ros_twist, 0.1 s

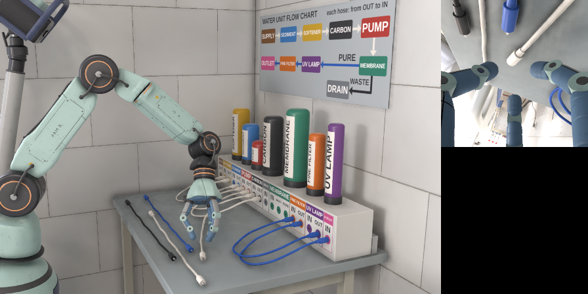R 406 -217 57, -21 -49 -85, 95 -30 -6, 41, tips 0 -29 147, 24 14 147, -25 15 147. Base. Camera 4 -1270 523, 39 90 -20, 92 -39 0

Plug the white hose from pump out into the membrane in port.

twist: {linear: {x: -0.016, y: -0.025, z: -0.072}, angular: {x: 0.01, y: 0.01, z: 0.08}}
gripper: {position: 0.031}
thumb: {thumb_x: 0.000, thumb_y: 0.012, thumb_z: 0.000}
index: {index_x: 0.000, index_y: 0.000, index_z: 0.000}
middle: {middle_x: 0.010, middle_y: -0.008, middle_z: 0.000}
cmd_vel: {linear: {x: 0.000, y: 0.000}, angular: {z: 0.00}}
